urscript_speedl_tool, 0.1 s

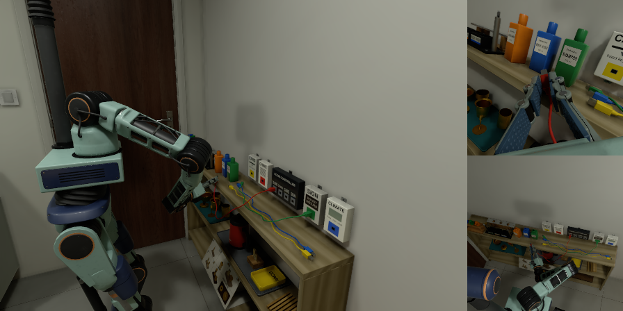R -102 482 1193, 55 -3 83, 70 -53 -48, 15. Base. Camera 501, 0 28 96, 100 0 0

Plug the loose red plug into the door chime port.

speedl(in_tool([0.000, 0.000, 0.000, 0.00, 0.00, 0.00]), a=5)
rq_move(254)
set_base([0.000, 0.000, 0.00])
